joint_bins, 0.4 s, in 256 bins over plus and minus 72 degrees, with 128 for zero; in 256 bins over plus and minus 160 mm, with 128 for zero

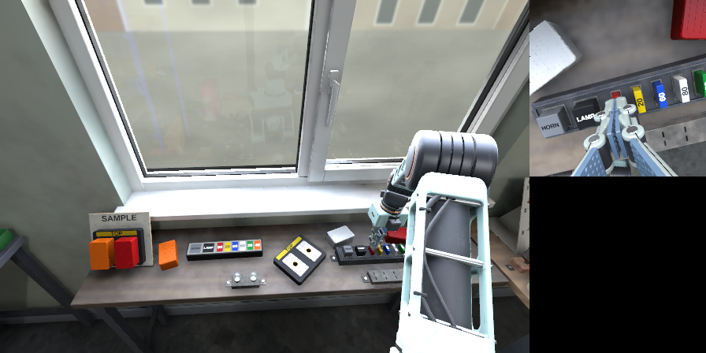R joints 7 54 -7 82 9 44 147, 603 -115 80, 2 0 -100, 27 -96 0, 0. Torso joints 427. Base. Camera 5 154 778, 78 17 -60, 22 -98 0

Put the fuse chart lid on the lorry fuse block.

127 124 128 129 128 131 128 74 128 128 128 128
